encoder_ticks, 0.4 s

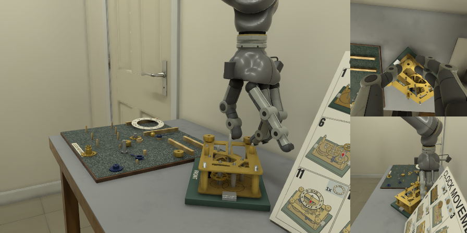R joints -37 65 -54 85 38 71 34, 685 33 92, 0 0 -100, 9 -100 0, 30, tips 0 -28 176, 30 25 178, 0 25 178, -30 124 157. Torso joints 878. Base. Camera 267 -438 267, 45 86 -22, 89 -46 1
1631,2786,1435,3021,2481,2851,2432,30,0,-28,176,30,25,178,0,25,178,-30,124,157,878,0,0,2048

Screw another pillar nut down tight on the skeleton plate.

1654,2766,1469,3018,2452,2827,2266,29,0,-28,176,30,25,178,0,25,178,-30,125,157,877,0,0,2048
